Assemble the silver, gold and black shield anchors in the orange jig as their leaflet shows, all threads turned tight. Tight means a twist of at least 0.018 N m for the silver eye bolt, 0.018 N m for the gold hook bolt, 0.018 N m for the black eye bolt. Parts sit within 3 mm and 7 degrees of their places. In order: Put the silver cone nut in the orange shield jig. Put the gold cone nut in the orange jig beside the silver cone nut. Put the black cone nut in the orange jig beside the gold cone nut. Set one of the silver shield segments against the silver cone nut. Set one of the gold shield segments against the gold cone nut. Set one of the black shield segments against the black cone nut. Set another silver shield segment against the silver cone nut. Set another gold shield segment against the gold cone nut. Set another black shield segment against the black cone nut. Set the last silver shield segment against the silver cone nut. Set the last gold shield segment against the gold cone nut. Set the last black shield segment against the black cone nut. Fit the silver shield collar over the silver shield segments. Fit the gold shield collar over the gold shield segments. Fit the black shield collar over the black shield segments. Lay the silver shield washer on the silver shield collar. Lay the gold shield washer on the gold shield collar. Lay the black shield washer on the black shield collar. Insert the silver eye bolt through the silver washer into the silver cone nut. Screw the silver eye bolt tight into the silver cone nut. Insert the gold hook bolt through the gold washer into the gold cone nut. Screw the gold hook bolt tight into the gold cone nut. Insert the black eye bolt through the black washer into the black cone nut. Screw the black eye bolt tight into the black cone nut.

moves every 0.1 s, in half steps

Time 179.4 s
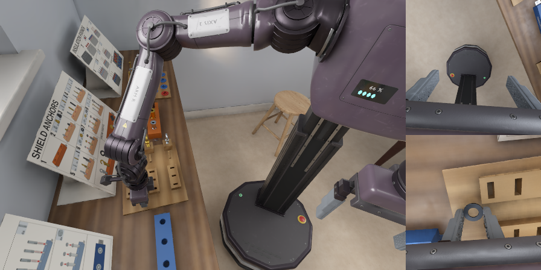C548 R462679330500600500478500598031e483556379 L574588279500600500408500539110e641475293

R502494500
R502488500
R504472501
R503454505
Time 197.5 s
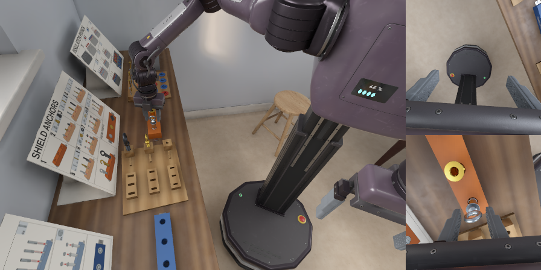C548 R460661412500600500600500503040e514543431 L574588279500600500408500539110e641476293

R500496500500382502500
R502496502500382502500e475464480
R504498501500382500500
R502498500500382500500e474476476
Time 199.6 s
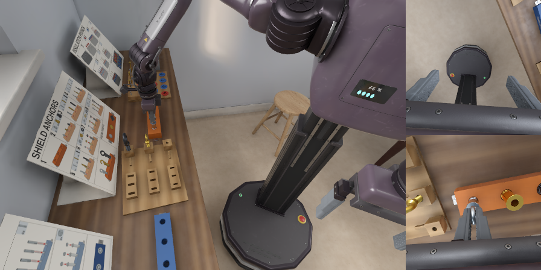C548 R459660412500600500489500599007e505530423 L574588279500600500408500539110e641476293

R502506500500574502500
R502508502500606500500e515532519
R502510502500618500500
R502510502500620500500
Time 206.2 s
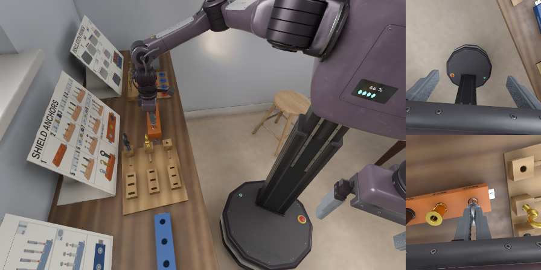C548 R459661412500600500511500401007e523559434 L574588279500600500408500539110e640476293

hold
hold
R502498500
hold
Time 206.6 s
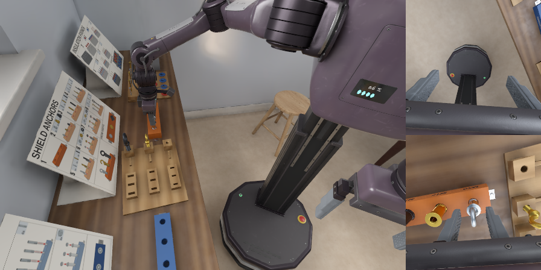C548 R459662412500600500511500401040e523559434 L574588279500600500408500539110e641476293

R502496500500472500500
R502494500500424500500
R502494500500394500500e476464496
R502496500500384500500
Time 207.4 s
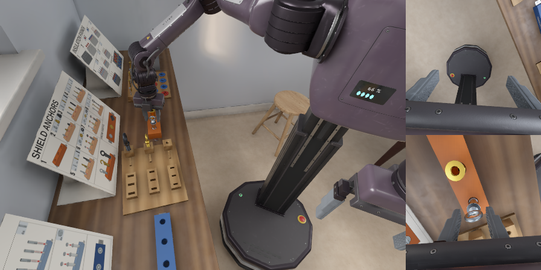C548 R459661412500600500600500492040e515545432 L574588279500600500408500539110e641476293

R504498501500382500500e473464481
R502498500500384500500
R502498502500382500500
R502498500500382502500e475472478
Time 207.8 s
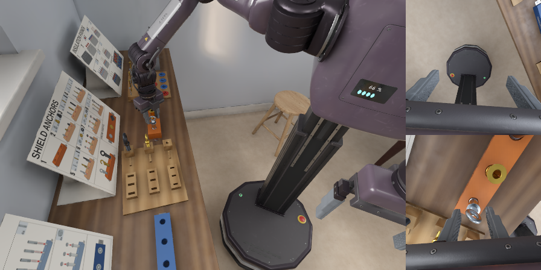C548 R459661412500600501560499580040e509536427 L574588279500600500408500539110e641476293

R504498501500382502500
R502498500500382500500e479478478
R502498502500410500460
R502498500498458500500
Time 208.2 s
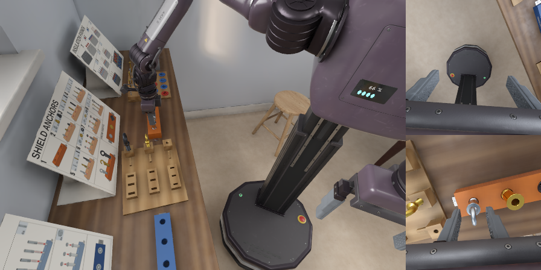C548 R459661412500600500490500600040e505531423 L574588279500600500408500539110e641476293

hold
hold
hold
hold
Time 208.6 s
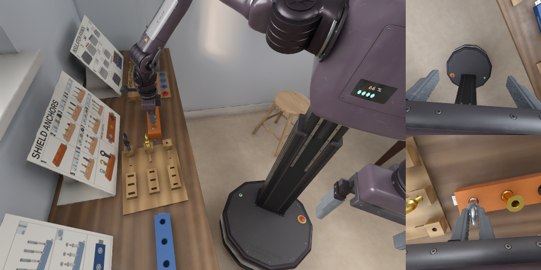C548 R459661412500600500489500599013e505531423 L574588279500600500408500539110e641476293

hold
hold
R502500500500526500500
R502506500500574500500
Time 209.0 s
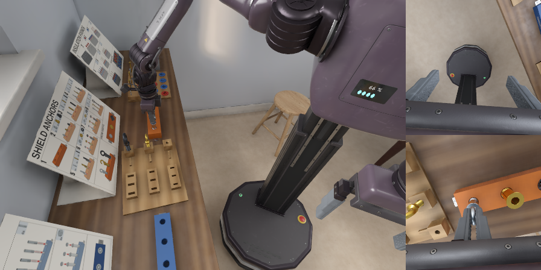C548 R459661412500600500505500600007e505531423 L574588279500600500408500539110e641476293

R502508500500606500500e514530516
R502508500500618500500e517538519
R502508500500620500500e521538522
R502508500500620500500e521542520
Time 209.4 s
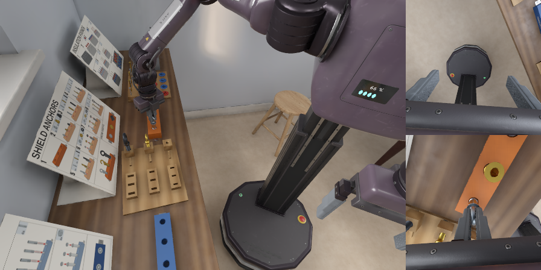C548 R459661412500600500580500560007e509537428 L574588279500600500408500539110e640476293

R502508500500620500500
R502508500500618500500
R504510501500618500500
R504510501498620500500e524550512
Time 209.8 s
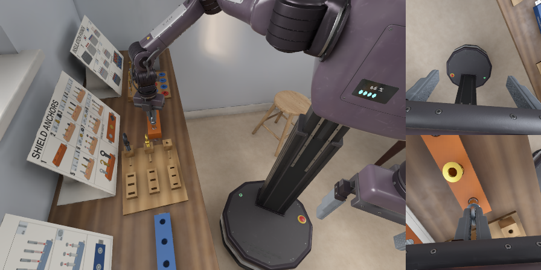C548 R459661412500600501597500475007e514545431 L574588279500600500408500539110e640476293

R502508500498620500500e527554510
R502510500500620500500e525552506
R502508500500620500500
R504504501500618500500
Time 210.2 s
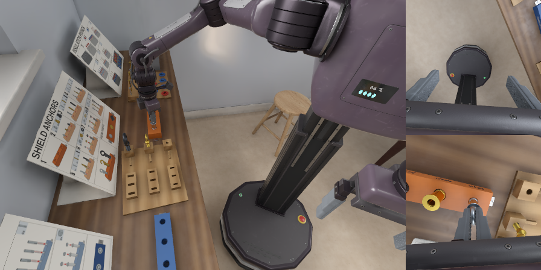C548 R459661412500600501541500409007e520555433 L574588279500600500408500539110e640476293

R504504501498592500533
R504504503498546500500
hold
hold
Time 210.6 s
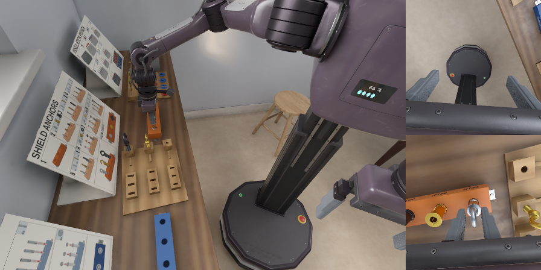C548 R459662413501600500511500401032e522559433 L574588279500600500408500539110e641476293

hold
hold
R502496500500474502500
R502494500500426502500e490478500
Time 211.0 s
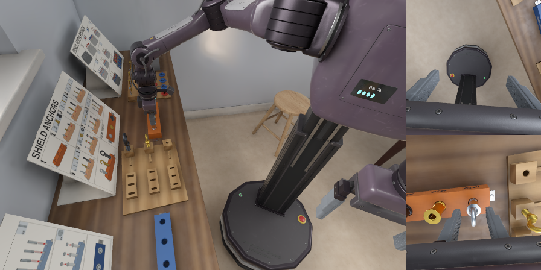C548 R459661412500600500526500403040e522558434 L574588279500600500408500539110e641476293

R502494500500392500500
R502496500500382500500
R502496500500382500500e475458492
R502498500500382500500
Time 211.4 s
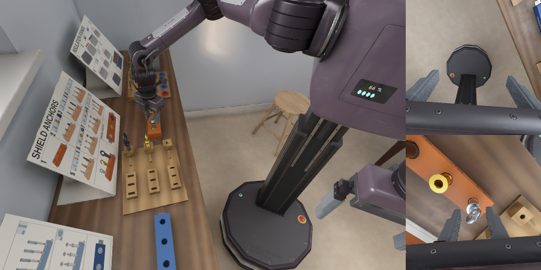C548 R459661412500600500591499459040e517550433 L574588279500600500408500539110e641476293

R502498500500382502500
R504498503500382502500e474464488
R504498501500382500500
R502498500500382500500e473466481
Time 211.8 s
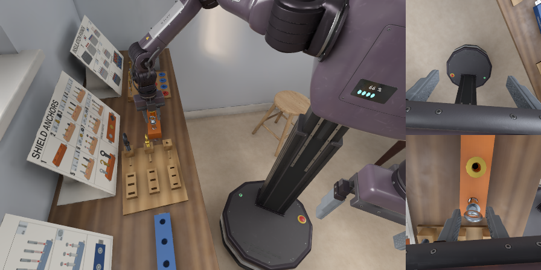C548 R459661412501600500589499547040e512540430 L574588279500600500408500539110e641476293

R502498500500384502500
R502498500500384502500e475470478
R502498500500382500500
R502498500500382500500e474476474
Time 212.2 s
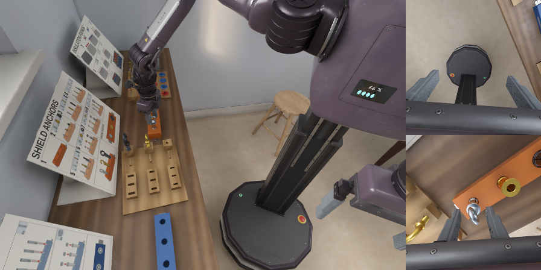C548 R459661412500600500520500598040e506533425 L574588279500600500408500539110e641476293

R502498500500408500500
R502498500500456502500
hold
R504498503500500500500
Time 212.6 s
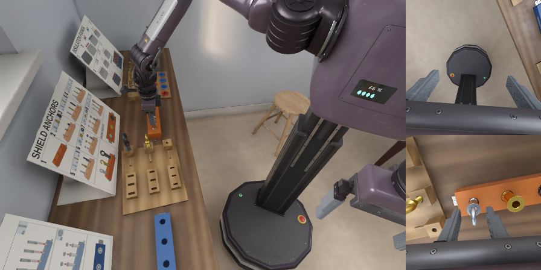C548 R459661412500600500489500599040e504531423 L574588279500600500408500539110e641476293

hold
R502498500
R502498500500500500460
R502498500
hold
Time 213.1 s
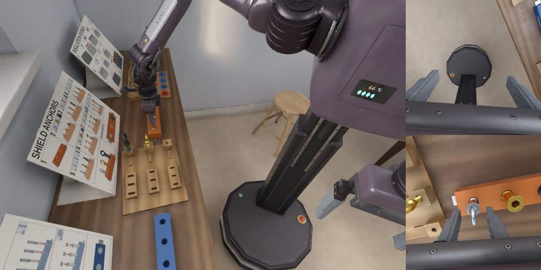C548 R459661412500600500489500599040e504531423 L574588279500600500408500539110e641476293

hold
hold
hold
hold
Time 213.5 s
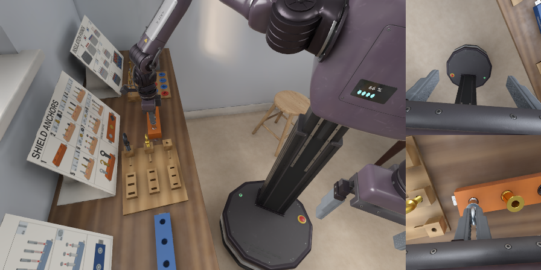C548 R459661412500600500489500599007e504531423 L574588279500600500408500539110e641476293

hold
R502500500500528502500
R504506501500574502500e514524516
R504508503500608500500
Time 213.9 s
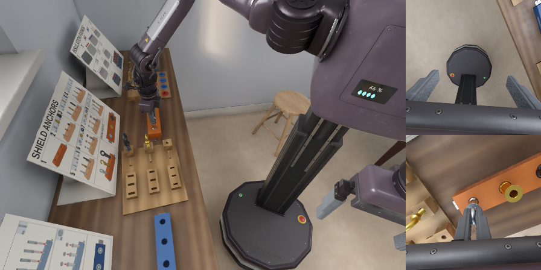C548 R459661412500600500525500597007e506532424 L574588279500600500408500539110e641476293

R502508502498618500500
R502508502498620500500e519536519
R502508500500618500500e523544522
R504508501500620500500e523542518
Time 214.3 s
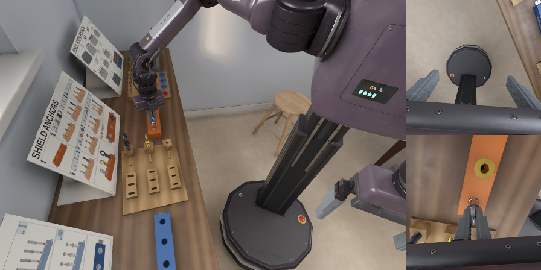C548 R459661412500600500591500541007e511540429 L574588279500600500408500539110e640476293

R504508503500620500500e524546516
R504508503498620500500
R504508503498620500500
R504508501500618500500e523546508
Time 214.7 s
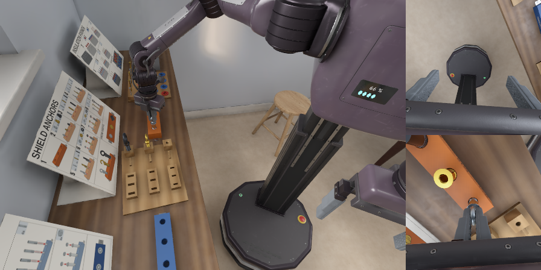C548 R459661412500600500589500454007e516548433 L574588279500600500408500539110e641476293

R504510501500620500500e520554503
R504508503498620500500e520552501
R504504503498620500500e522546501
R504504503500592500533
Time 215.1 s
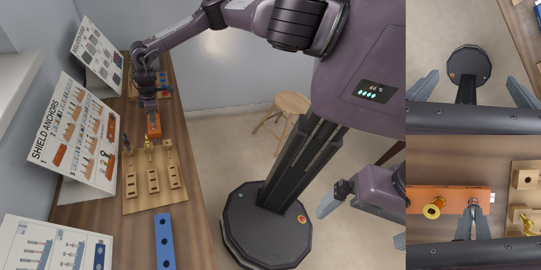C548 R459661412500600500522500402007e521558434 L574588279500600500408500539110e640476293

R504504501500546500500
hold
hold
hold
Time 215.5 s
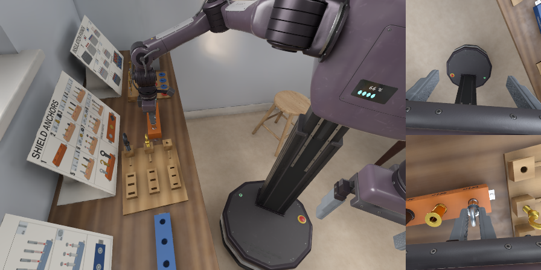C548 R459662412500600500511500401023e522560434 L574588279500600500408500539110e641476293

hold
hold
hold
R504496503500474500500
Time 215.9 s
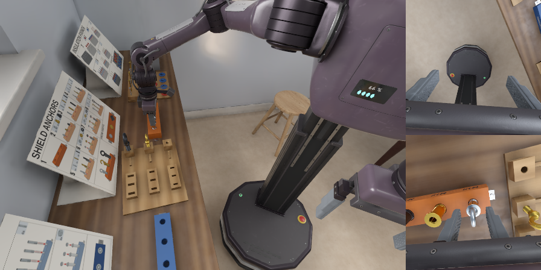C548 R459662412500600500511500401040e523560434 L574588279500600500408500539110e641476293

R502494502500426500500
R502494500500392500500e482462499
R502496500500384500500
R502498500500382500500
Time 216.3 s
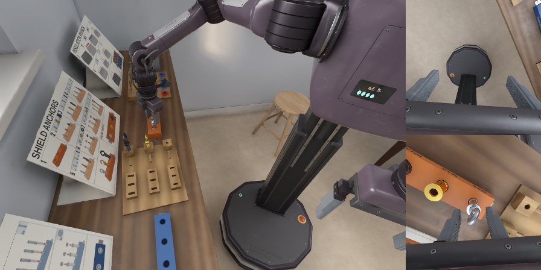C548 R459661412500600500580500440040e519552433 L574588279500600500408500539110e641476293

R502498500500382500500e477460490
R504498501500382500500
R504498501500382500500
R502498500500382500500e472464483
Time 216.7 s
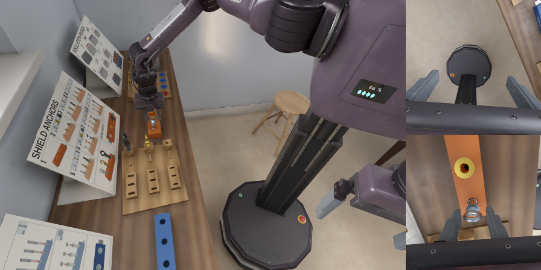C548 R460661412500600500597499525040e513543431 L574588279500600500408500539110e641476293

R502498502500382500500
R502496502500382500500
R502496500498382500500e477470480
R502498500498382502500
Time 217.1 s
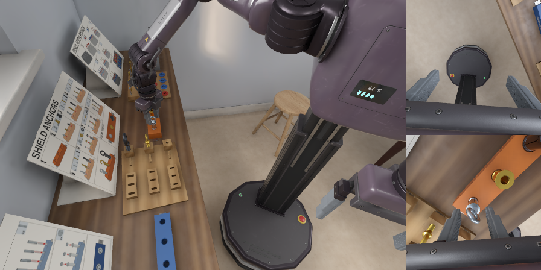C548 R459661412500600500541500591040e508535427 L574588279500600500408500539110e641476293

R502500502500382502500
R504500501500408500460
R502498498500456500500
hold
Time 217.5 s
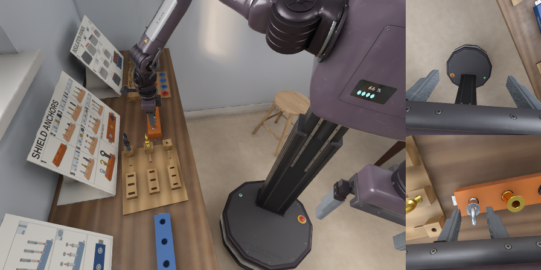C548 R459661412500600500489500599040e504531423 L574588279500600500408500539110e641476293

hold
hold
hold
hold
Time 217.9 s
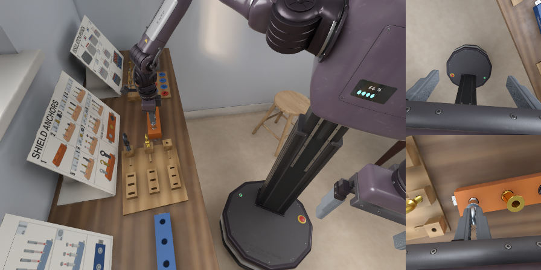C548 R459661412500600500489500599007e504531423 L574588279500600500408500539110e641476293

hold
R502500502500526500500e505512507
R502506502500574500500
R504508503500608500500e515534519
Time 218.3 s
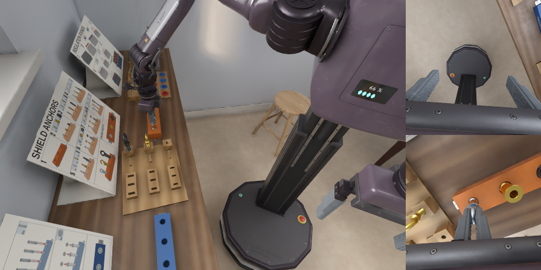C548 R459661412500600500525500597007e506533424 L574588279500600500408500539110e641476293

R504508503500618500500e521540522
R502508502500620500500
R502508502500618500500
R502508502500620500500e520542515
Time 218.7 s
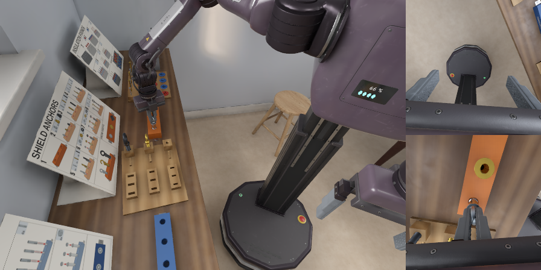C548 R459661412500600500591500541007e511540429 L574588279500600500408500539110e641476293

R504508503500620500500e522546516
R504508503500620500500e526548514
R504508503500620500500
R504510503500620500500
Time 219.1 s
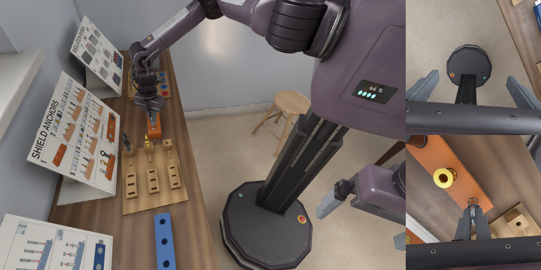C548 R459661412500600500589500454007e516549433 L574588279500600500408500539110e640476293

R504510503500620500500
R504508503500618500500e522552501
R504504503498618500500e526552502
R504504503498594500500
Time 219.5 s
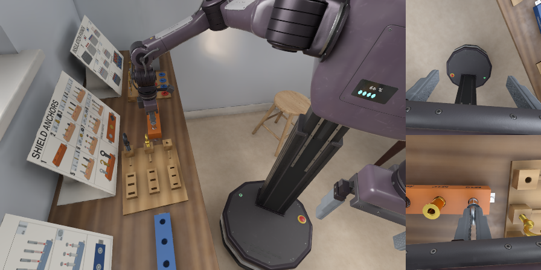C548 R459661412500600500522500402007e521558434 L574588279500600500408500539110e640476293

R504504501500546500500
hold
hold
hold
R504504503500500500533
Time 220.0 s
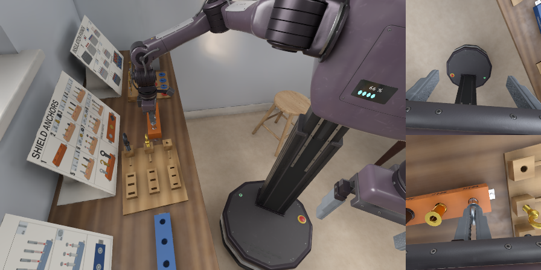C548 R459661412500600500511500401007e522560434 L574588279500600500408500539110e641476293

hold
hold
R504502501
hold
